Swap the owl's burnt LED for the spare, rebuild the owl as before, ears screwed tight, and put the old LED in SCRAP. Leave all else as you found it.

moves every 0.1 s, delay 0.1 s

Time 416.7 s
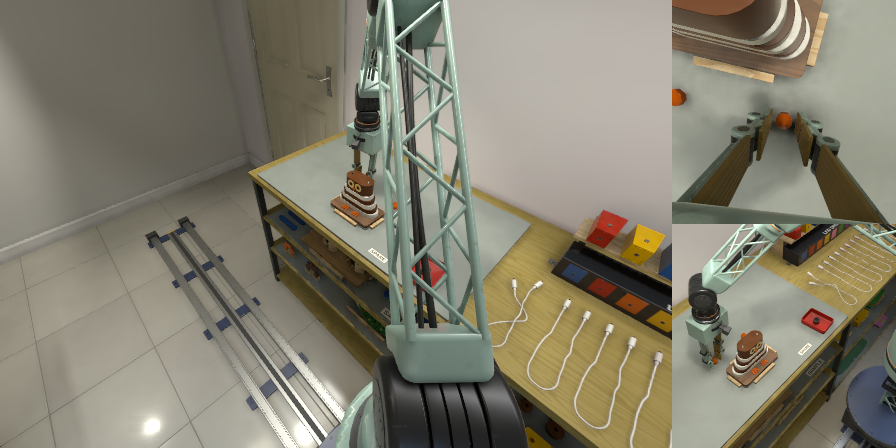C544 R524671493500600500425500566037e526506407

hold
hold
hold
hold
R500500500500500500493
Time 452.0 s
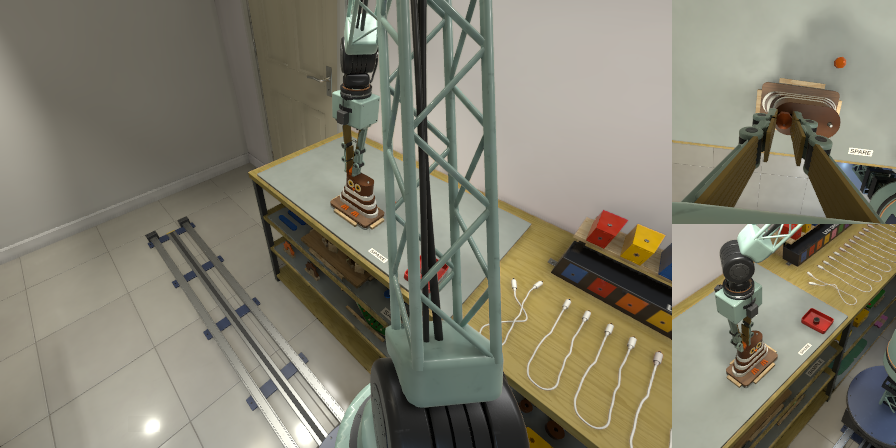C544 R512635466500600500557500418023e520474376

R500500500500539500500
R500500500500539501500
R500500500500539501500
R500500500500539500500
R500500500500539500500
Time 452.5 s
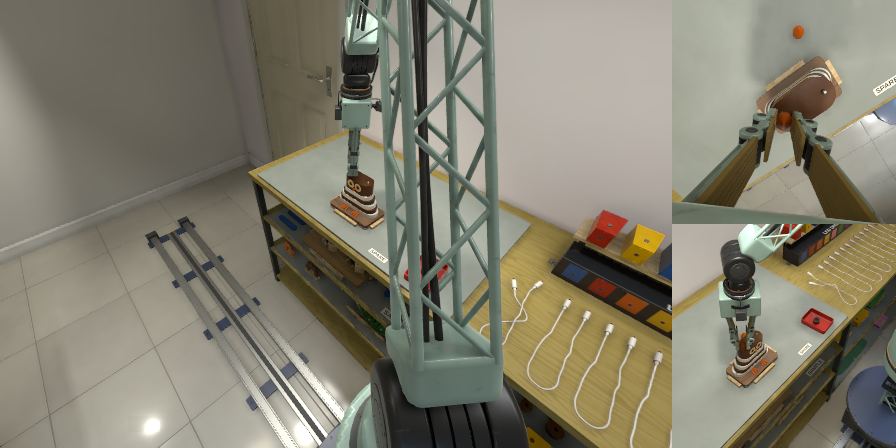C544 R512635466500600500493500400023e520474376

R500500500500539500500
R500500500500539500500
R500500500500539500500
R500500500500539500510
R500500500500528500508
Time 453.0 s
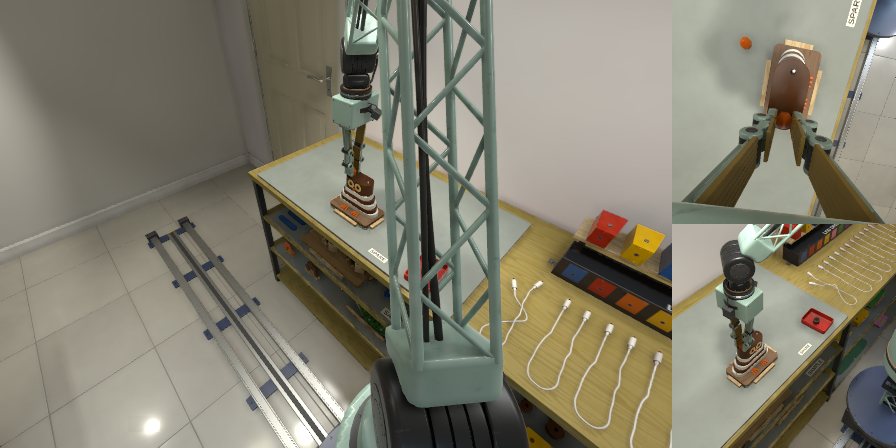C544 R512635466500600500426500432023e520474376

R500500500500512500500
hold
hold
R500500500500489500500
R500500500500473500500
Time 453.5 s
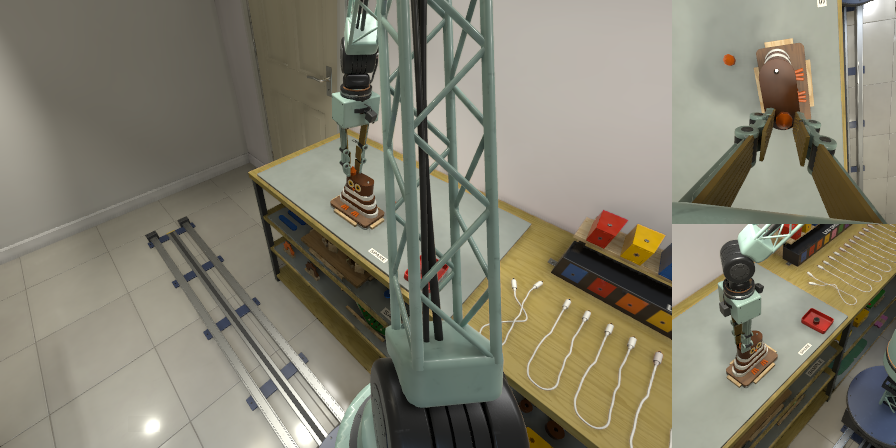C544 R512635466500600500411500453031e520474376

R500500500500463500500
R500500500500460500500
R500500500500461500500
R500500500500461500500
R500500500500461500500
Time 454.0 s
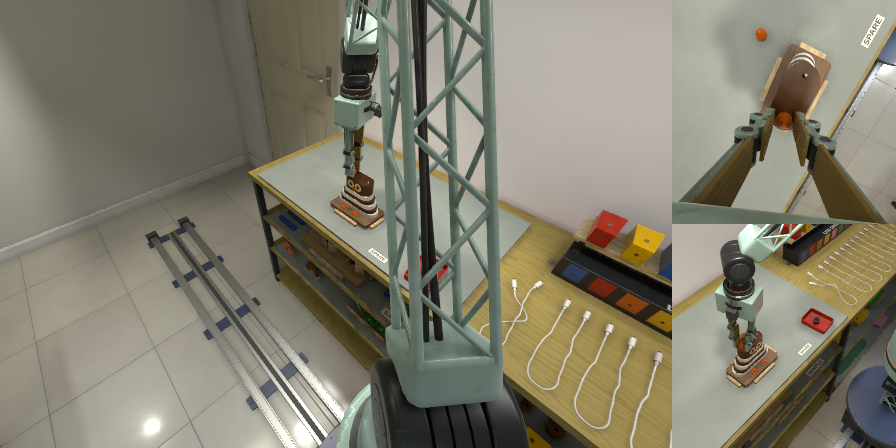C544 R512635466500600500458500409031e520474376

R500500500500461500500
R500500500500461500500
R500500500500461500500
R500500500500461500500
R500500500500460500500
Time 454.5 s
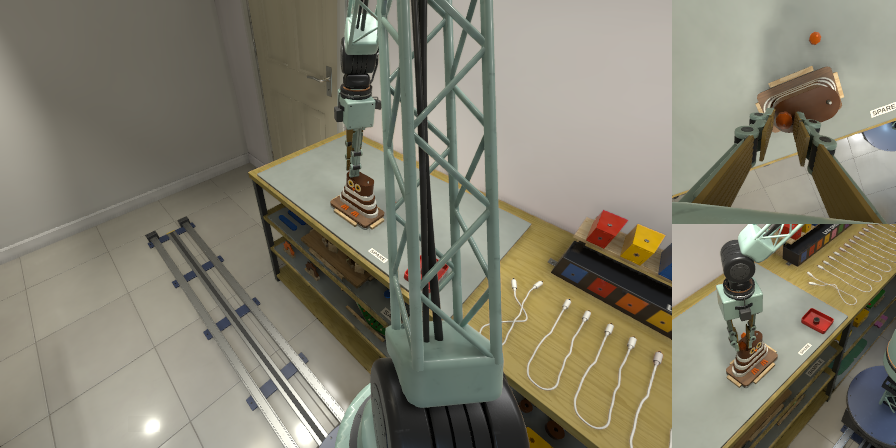C544 R512635466500600500532500405031e520474376

R500500500500460500500
R500500500500461500500
R500500500500461500500
R500500500500461500500
R500500500500461500500
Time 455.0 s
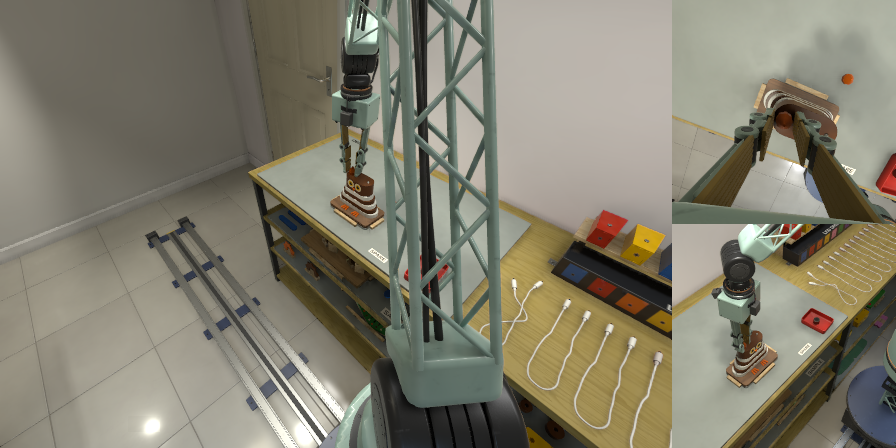C544 R512635466500600500592500461031e520474376

R500500500500461500500
R500500500500461499500
R500500500500461499500
R500500500500461500500
R501500500500461500500
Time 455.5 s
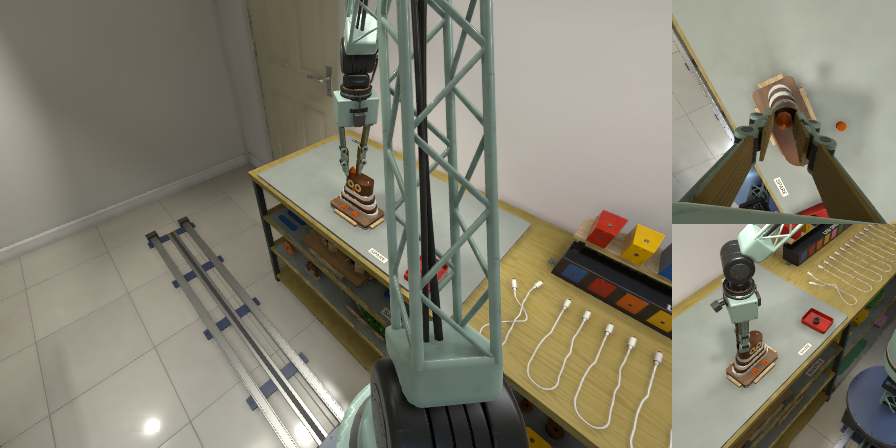C544 R512635466500600500594500535031e520474376

R500500500500461500500
R500500500500461500500
R500500500500461500500
R500500500500461500500
R500500500500461500500
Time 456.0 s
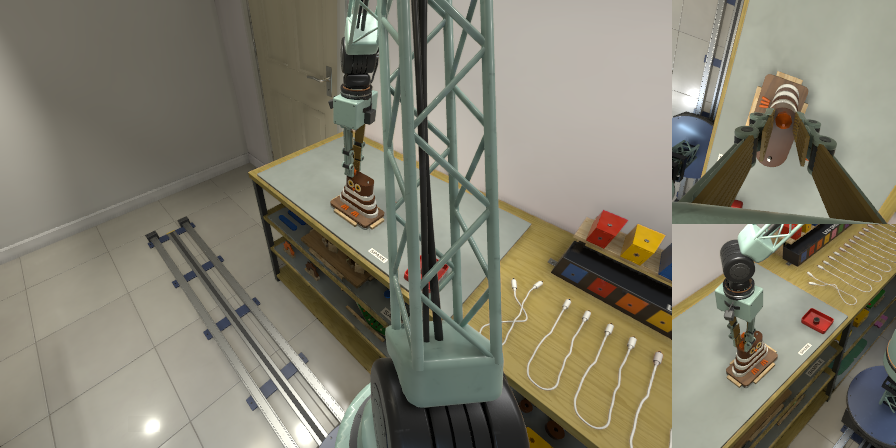C544 R512635466500600500544500590031e520474376

R500500500500461500500
R500500500500461500500
R500500500500461500500
R500500500500461500500
R500500500500461500500
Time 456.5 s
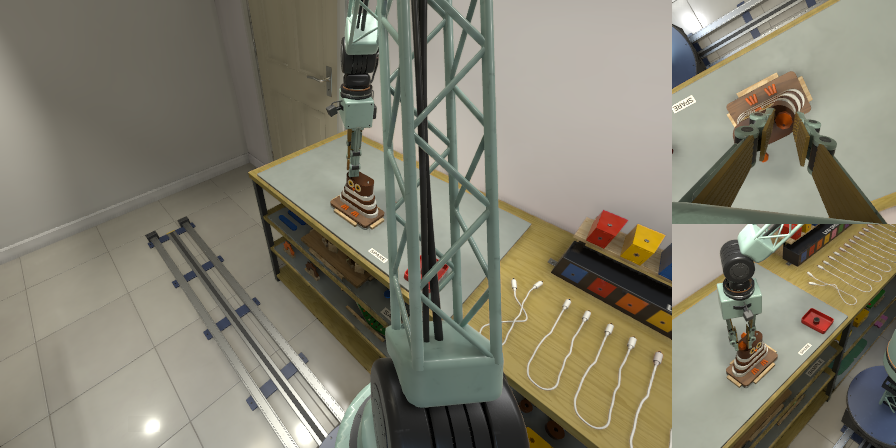C544 R512635466500600500477500597031e520474376

R500500500500461500500
R500500500500461500500
R500500500500461500500
R500500500500461500500
R500500500500466500500
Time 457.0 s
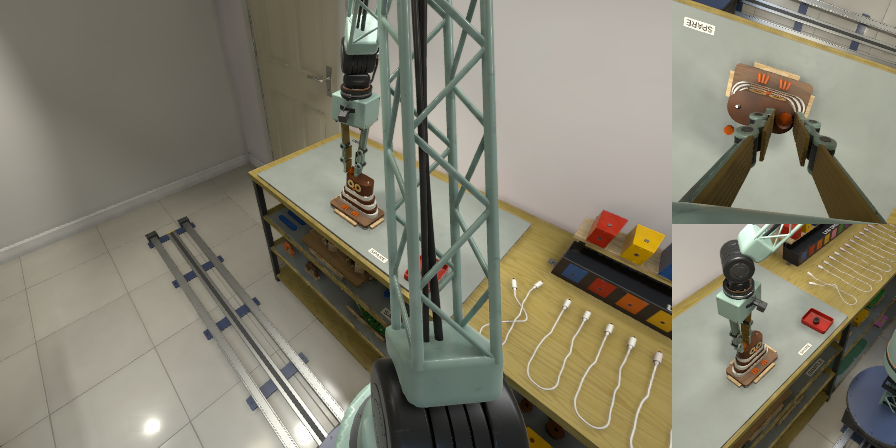C544 R512635466500600500412500548031e520474376

R500500500500481500500
hold
R500500500500500500500
R500500500500500500479
hold
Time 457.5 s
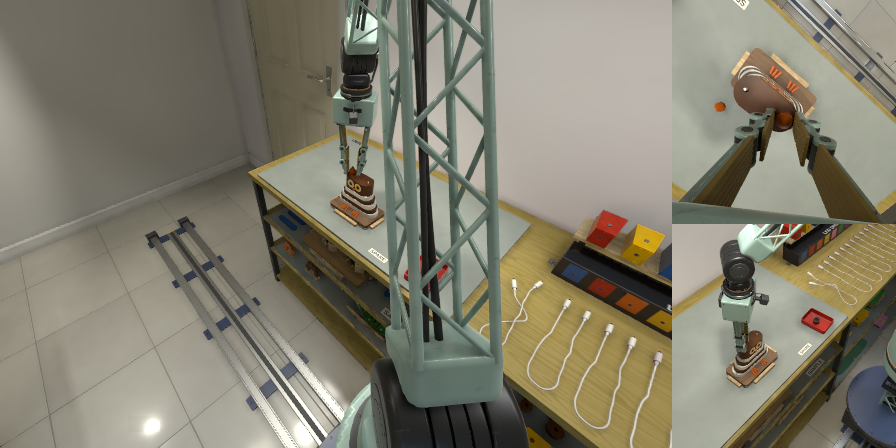C544 R512635466500600500403500525031e520474376

hold
hold
hold
hold
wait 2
R500500500500517500500
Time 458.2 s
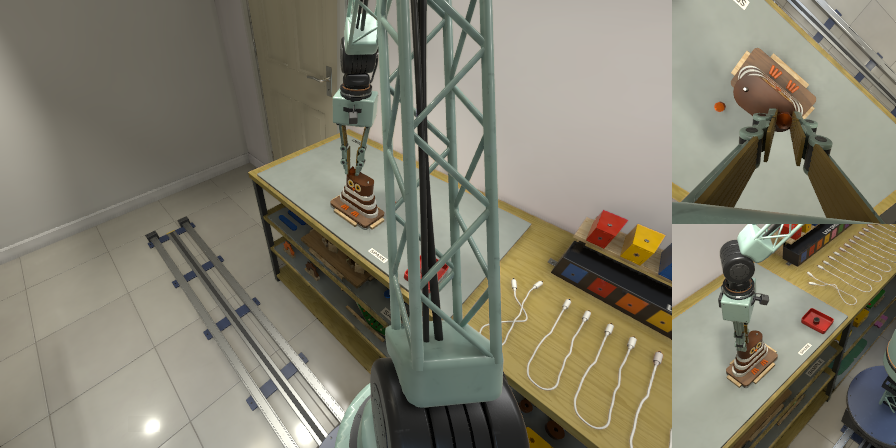C544 R512635466500600500403500525022e520474376

R500500500500534500500
R500500500500539500500
R500500500500539500500
R500500500500539500500
R500500500500540500500
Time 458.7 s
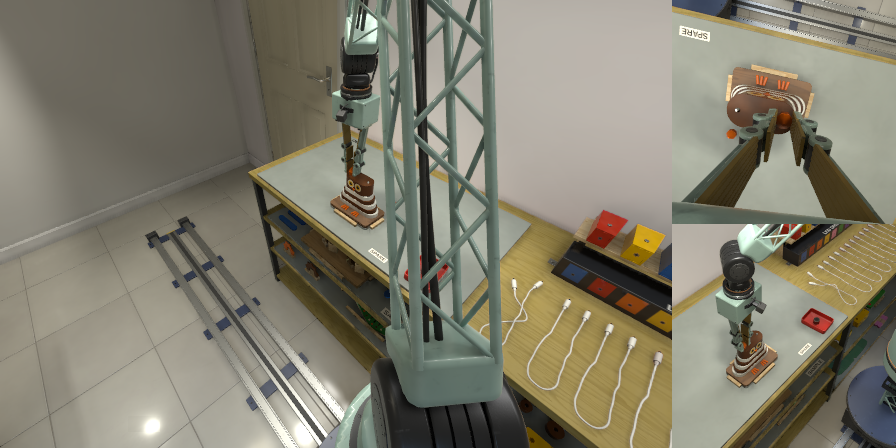C544 R512635466500600500431500572022e520474376

R500500500500541500500
R500500500500538500500
R500500500500529500500
R500500500500519500500
R500500500500515500500
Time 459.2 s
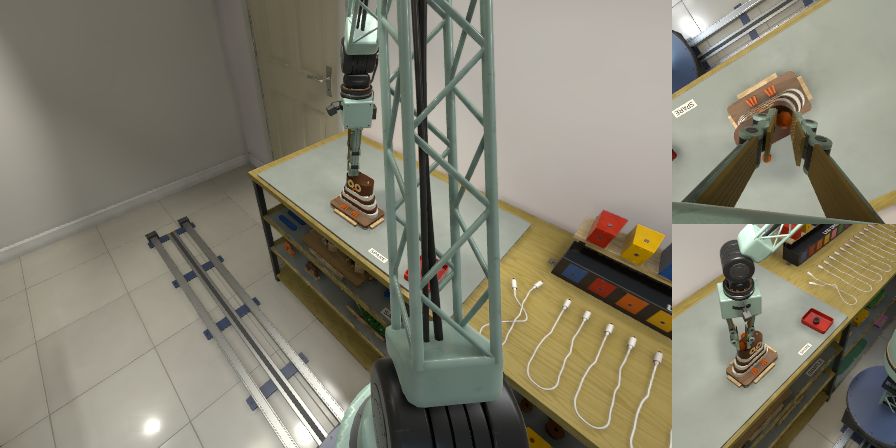C544 R512635466500600500496500600022e520474376

R500500500500494500500
hold
hold
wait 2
R500500500500499500514
hold
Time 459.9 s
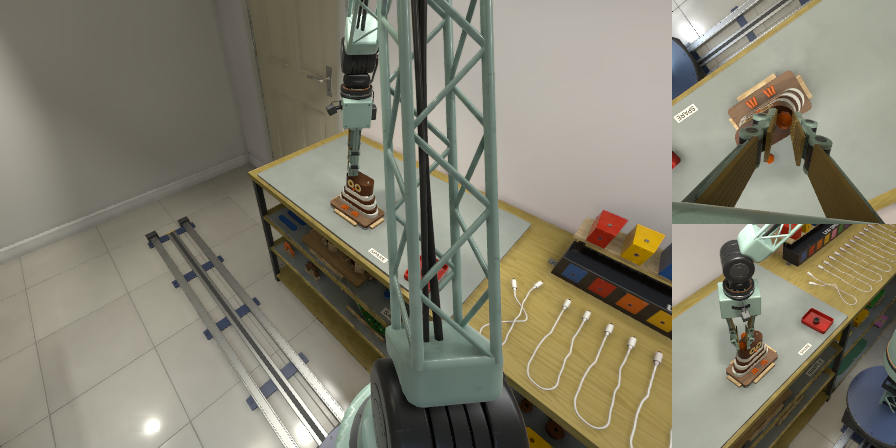C544 R512635466500600500494500600022e520474376

hold
hold
hold
hold
R500498500500501500500
R500493500500503500500
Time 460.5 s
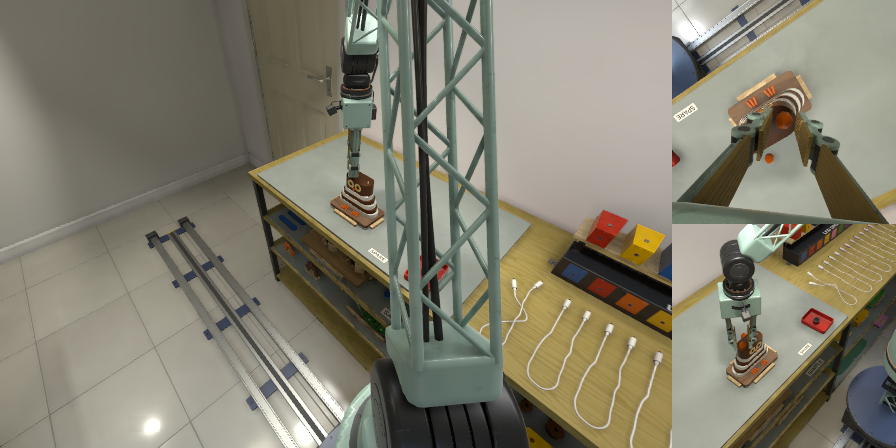C544 R512635466500600500493500600037e520474376

R501486500500507500500
R502478500500511500500
R508476500500514500500
R518480499500516500500
R529488498500518500500
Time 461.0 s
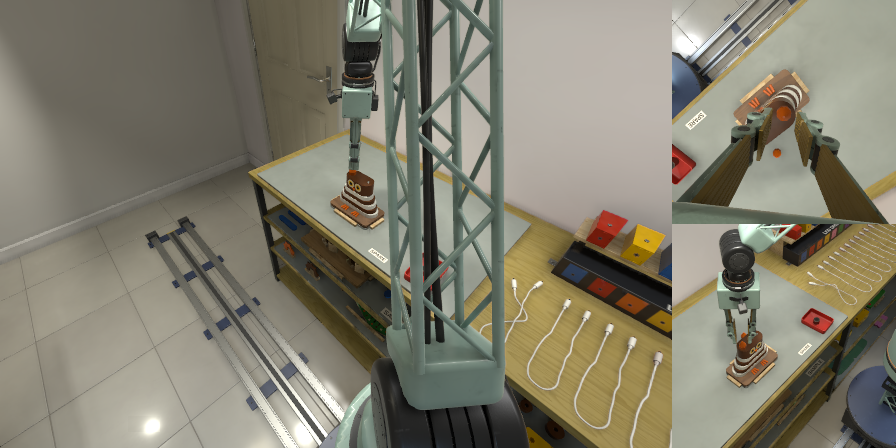C544 R515625466500600500513500599037e523470371

R537495498500519500500
R541499497500519500500
R541500498499518500500
R541500498499518500500
R542501498500518499500
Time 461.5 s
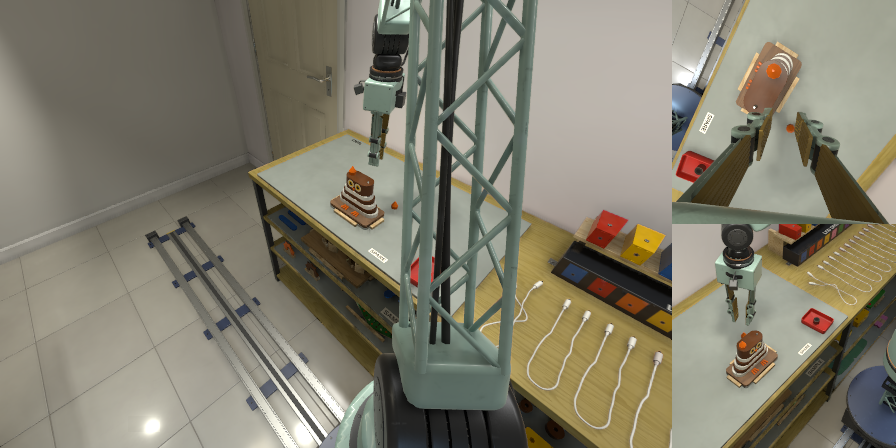C544 R533623465499600500544500590037e532469369

R538505497500518499500
R531509497500518499500
R522519499500518498500
R511528500500518498500
R503536500500517499500
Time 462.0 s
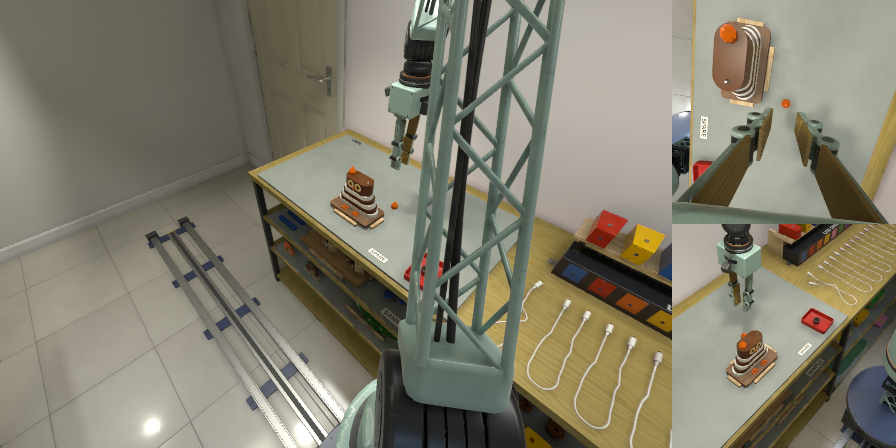C544 R552629464499600500575501567037e542472373

R501541500500517499500
R500541500500518499500
R499541500500518499500
R499539500501517499500
R500535500501516500500
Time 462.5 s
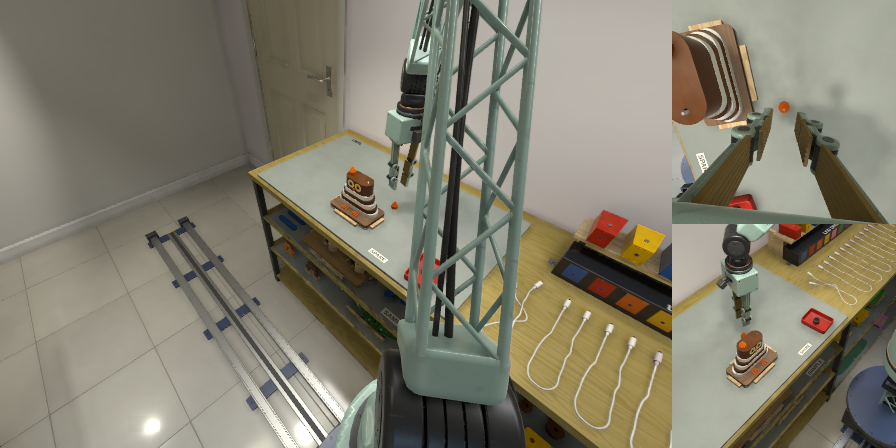C544 R553650464500600499592501540037e543480383

R500526500501512500500
R500517500501507500500
R499508499501504500500
hold
R500500500
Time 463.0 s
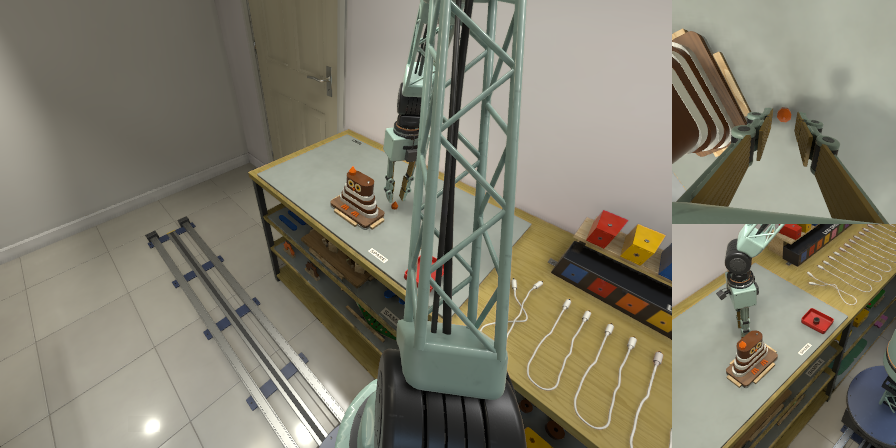C544 R553662464500600500598500521037e544487389

hold
hold
R500504500
R500509500
R500515500
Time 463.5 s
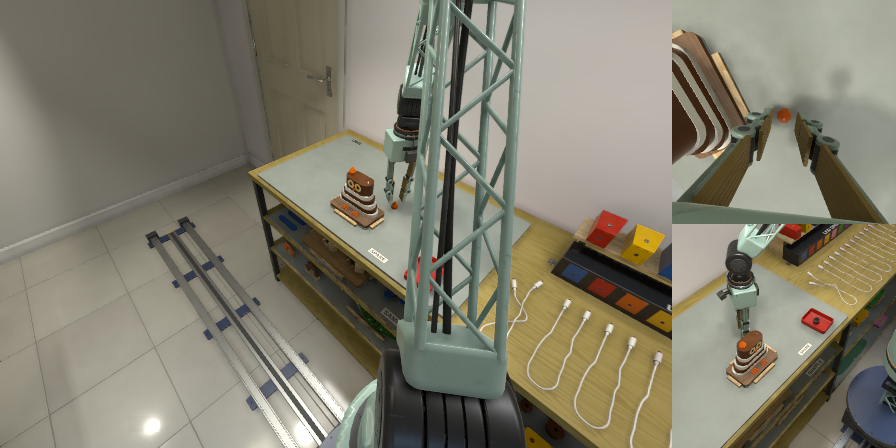C544 R553664464500600500598500521037e544488390

R500518500500501500500
R500517500
R500511500
R500504500
R500502500
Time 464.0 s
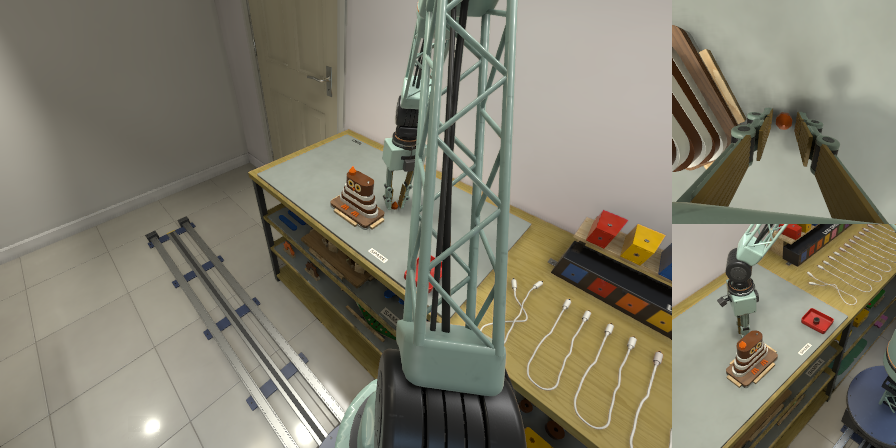C544 R553671464500600500598500520037e544492394

hold
R500500500500500500481
hold
hold
hold
hold
